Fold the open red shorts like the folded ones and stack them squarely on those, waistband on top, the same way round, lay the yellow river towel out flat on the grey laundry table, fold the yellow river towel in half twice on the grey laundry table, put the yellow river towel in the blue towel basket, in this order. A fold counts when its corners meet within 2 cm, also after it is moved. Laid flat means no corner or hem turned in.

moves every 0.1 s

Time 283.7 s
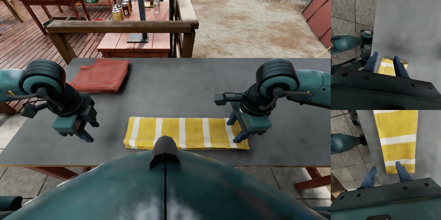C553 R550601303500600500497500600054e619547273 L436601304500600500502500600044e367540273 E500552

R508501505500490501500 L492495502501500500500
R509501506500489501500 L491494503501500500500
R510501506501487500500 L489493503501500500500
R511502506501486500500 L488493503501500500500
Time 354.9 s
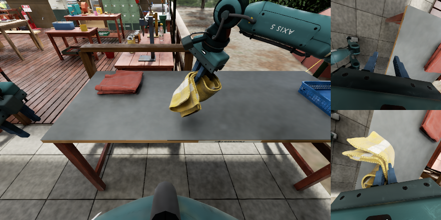C542 R522562358480594528447466577010e592526298 L395580319501598518502482598044e359541245 E500542

R515501495500488500500
R515502495500487500500
R515502495500487500500
R516502495500487500500
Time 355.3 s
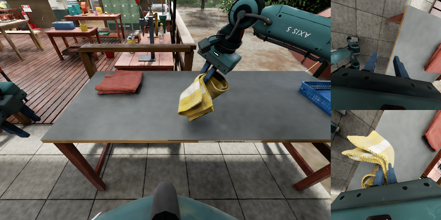C542 R529563356475594524433465566010e597529295 L395580319501598518502482598044e359541245 E500542

R516502495500488499500
R517502495500488499500
R516502494500488500500
R517502495500488500500
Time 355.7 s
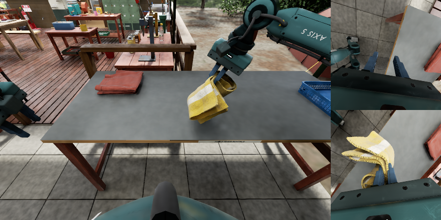C542 R536564354472594520423466553010e602531291 L395581319501598517502482598044e359541245 E500542

R516502495500488500500
R516502495500488500500
R516503494500488500500
R516503494500489500500
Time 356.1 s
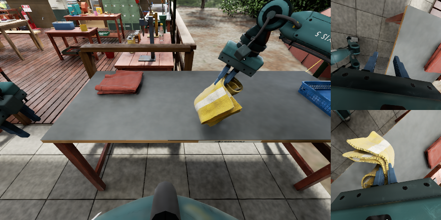C542 R542565351468594514415465539010e606533288 L395580319501598518502482598044e359541245 E500542

R516502495500489500500
R515502495500489500500
R515502495500490499500
R514502495500491499500
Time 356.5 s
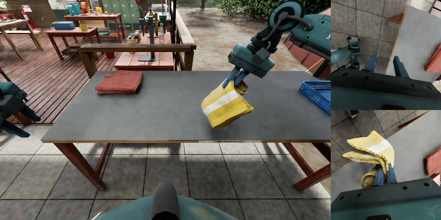C542 R549566349467594510410465526010e609535285 L395580319501598517502482598044e359541245 E500542

R514502495500491500500
R513503496500491500500
R513502496500491500500
R512501496500492500500
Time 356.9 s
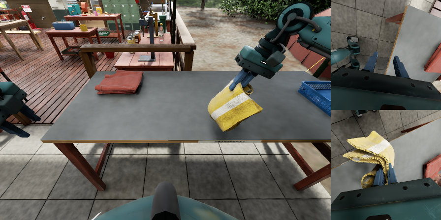C542 R554567348466594506407466516010e611536283 L395580319501598518502482598044e359541245 E500542

R511501496500493500500
R510502496500493500500
R509502497500494500500
R508501497500495500500e502496497
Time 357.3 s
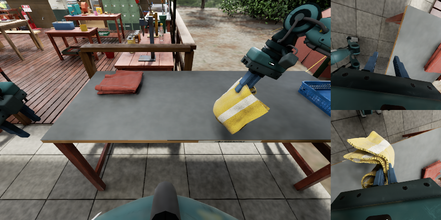C542 R559568346465594502406465506010e613537281 L395580319501598518502482598044e359541245 E500542

R506501498e502496497
R502500499500498500500e500499500
R500500500
hold
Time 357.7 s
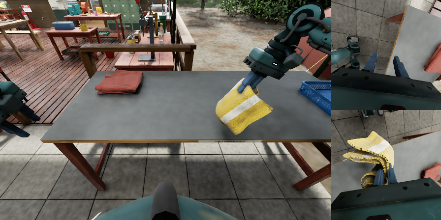C542 R560568345465594501406465503010e613536280 L395580319501598517502483598044e359541245 E500542

hold
hold
hold
hold
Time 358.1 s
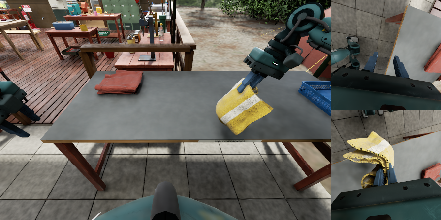C542 R560568345465594501406465503010e613536280 L395580319501598517502482598044e359541245 E500542

hold
B500499500
B501497500
B502495500
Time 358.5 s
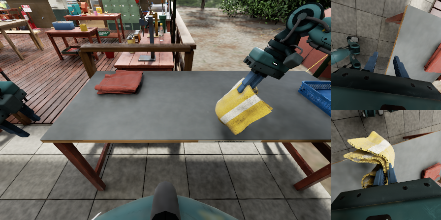C542 R560568345465594501406465503010e613536280 L395580319501598518502482598044e360541245 E500542

B502493500
B503491500
B503490500
B504488500
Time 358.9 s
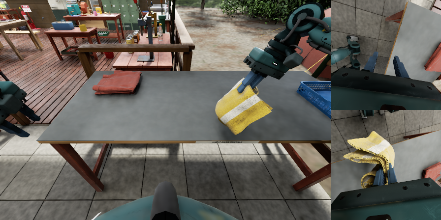C542 R560568345465594501406465503010e613536280 L395580319501598518502482598044e359541245 E500542

B504487500
B505485500
B505483500
B506481500
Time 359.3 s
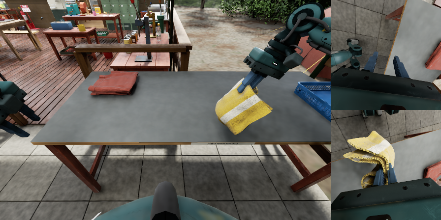C542 R560568345465594501406465503010e613536280 L395580319501598518502482598044e360541245 E500542

B506480500
B507478500
B507476500
B508475499
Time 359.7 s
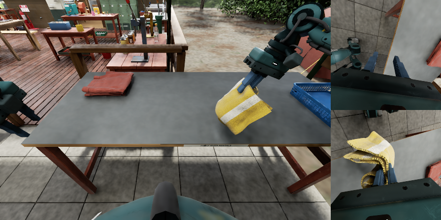C542 R560568345465594501406465503010e613536280 L395580319501598518502482598044e360541245 E500542

B508474499
B509473500
B509471500
B510470500
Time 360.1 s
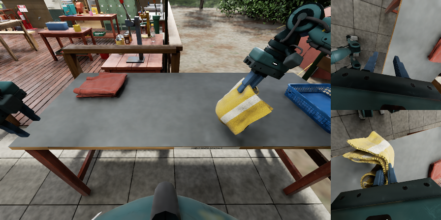C542 R560568345465594501406465503010e613536280 L395580319501598518502482598044e360541245 E500542

B510468500
B510467500
B510466500
B511466500
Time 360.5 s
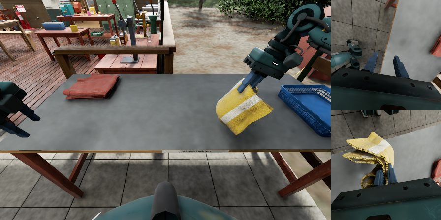C542 R560568345465594501406465503010e613536280 L395580319501598518502482598044e359541245 E500542

B512464500
B512463499
B512462499
B512462500
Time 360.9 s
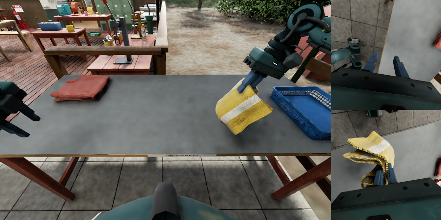C542 R560568345465594501406465503010e613536280 L395580319501598517502482598044e359541245 E500542

B512461500
B512461500
B512460500
B513459500
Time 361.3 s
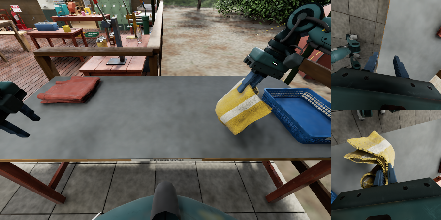C542 R560568345465594501406465503010e613536280 L395580319501598518502482598044e359541245 E500542

B513459499
B513459499
B513458500
B513458500
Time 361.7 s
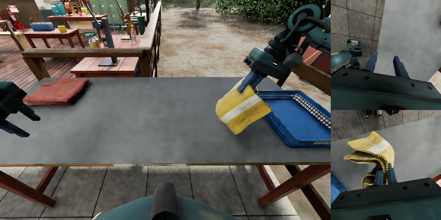C542 R560568345465594501406465503010e613536280 L395580319501598518502482598044e360541245 E500542

B513458500
B514458500
B514458500
B513458500
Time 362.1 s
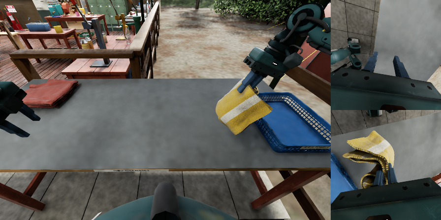C542 R560568345465594501406465503010e613536280 L395580319501598517502482598044e359541245 E500542

B513458499
B513458499
B513459500
B513460500
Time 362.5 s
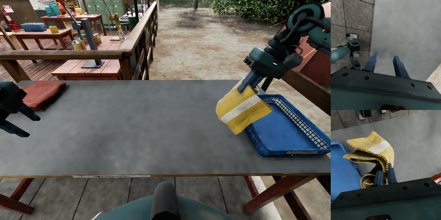C542 R560568345465594501406465503010e615536281 L395580319501598517502483598044e362541246 E500542

B512460500
B512460500
B512461500
B512462500
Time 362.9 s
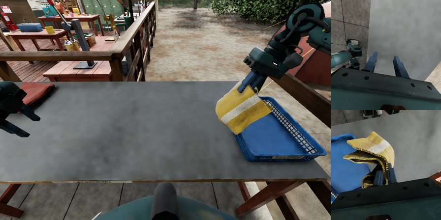C542 R560568345465594501406465503010e613536280 L395580319501598518502482598044e359541245 E500542

B512463499
B512464499
B511465500
B511465500
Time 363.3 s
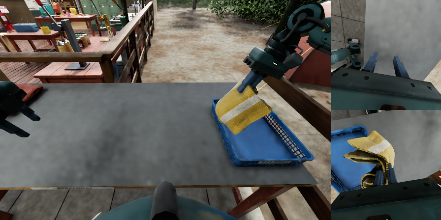C542 R560568345465594501406465503010e615536281 L395580319501598517502482598044e361541246 E500542

B510466500
B510467500
B510469500
B510470500
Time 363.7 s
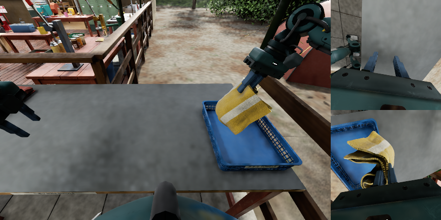C542 R560568345465594501406465503010e614536281 L395580319501598518502482598044e361541246 E500542

B509472500
B508473500
B508474499
B508475499
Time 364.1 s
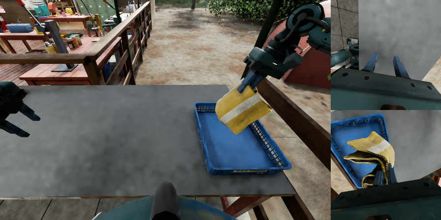C542 R560568345465594501406465503010e613536280 L395580319501598518502482598044e359541245 E500542

B507477500
B507479500
B506481500
B506482500
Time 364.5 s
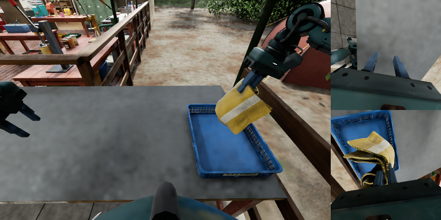C542 R560568345465594501406465503010e613536280 L395580319501598518502482598044e359541245 E500542

B505483500
B505485500
B504487500
B504488500
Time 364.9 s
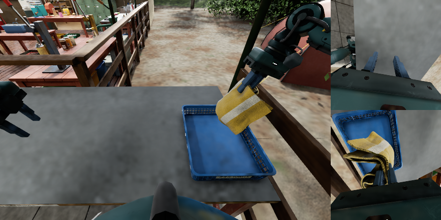C542 R560568345465594501406465503010e613536281 L395580319501598518502482598044e360541245 E500542

B503490500
B502492500
B502494500
B502496500
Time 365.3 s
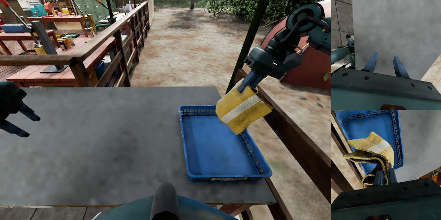C542 R560568345465594501406465503010e613536280 L395580319501598517502483598044e360541245 E500542

B501498500
hold
hold
hold
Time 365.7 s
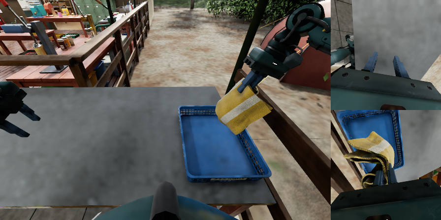C542 R560568345465594501406465503010e613536280 L395580319501598518502482598044e359541245 E500542

hold
hold
E498500
E481504
